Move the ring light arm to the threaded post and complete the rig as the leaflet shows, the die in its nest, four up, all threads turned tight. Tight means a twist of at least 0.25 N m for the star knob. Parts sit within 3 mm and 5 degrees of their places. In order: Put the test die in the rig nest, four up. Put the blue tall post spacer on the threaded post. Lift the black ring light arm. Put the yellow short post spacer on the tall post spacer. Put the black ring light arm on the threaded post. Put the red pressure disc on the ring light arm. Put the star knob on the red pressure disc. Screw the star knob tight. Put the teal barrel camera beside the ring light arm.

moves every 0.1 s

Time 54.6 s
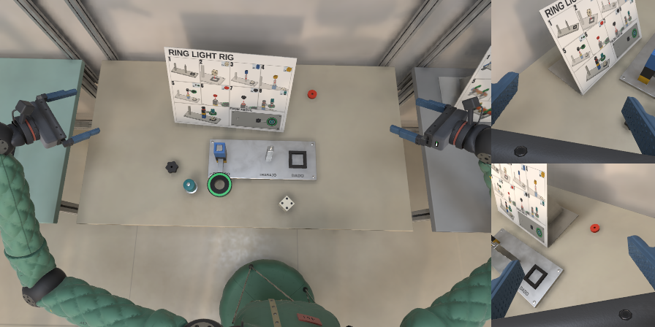C575 R609694337439554558572507569110e712743236 L393693339567550555550525417110e346752218

R501499499 L501498498
B497502500
B489506500
B477512500
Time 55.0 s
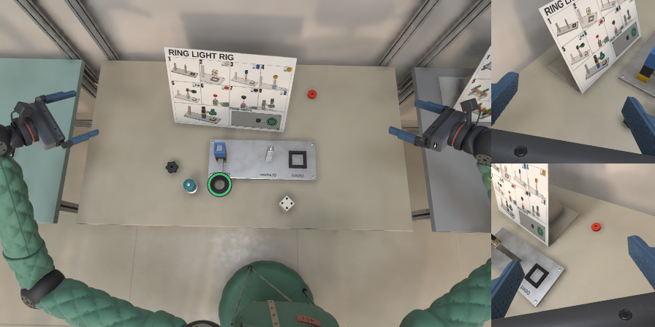C575 R608695335439554558572507569110e711743234 L392693337567550555550524417110e345752216

B466517500
L498497494 B457522500
B450526500
B444529500
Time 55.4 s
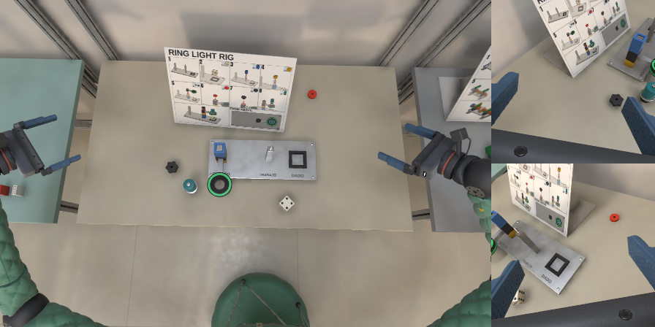C575 R597694315439554558572507569110e702743217 L381692317567550555550525417110e336752199

B441530500
B441531501
B445529501
B450526500
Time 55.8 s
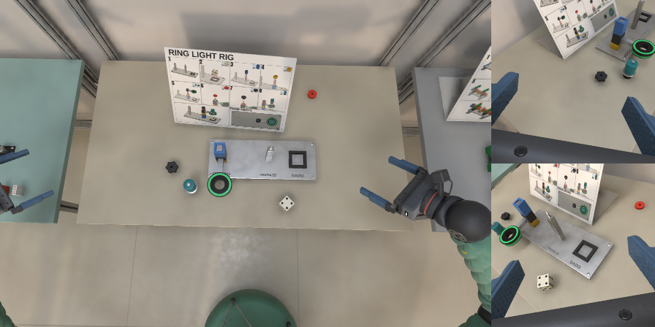C575 R583694292439554558572507569110e688743194 L367692294567550555550525417110e322752176

B457522500
B467517500
B478511500
B490505500
